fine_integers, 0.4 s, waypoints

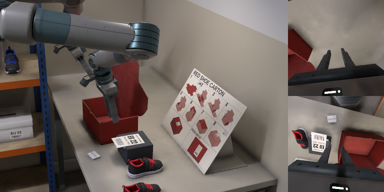R 516 -175 140, 20 -3 -98, 19 98 0, 40. L 663 289 138, 43 -20 -88, 35 94 -5, 44. Base. Camera -230 -1418 898, 53 74 -42, 82 -57 3
51591,-17503,14043,2736,29242,-219,4024,66278,28877,13791,4560,26230,-1823,4434,0,0,0

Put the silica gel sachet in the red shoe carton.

51377,-17644,14095,2739,29228,-210,4024,66098,28724,13962,4535,26107,-1808,4433,-7648,-1468,-144
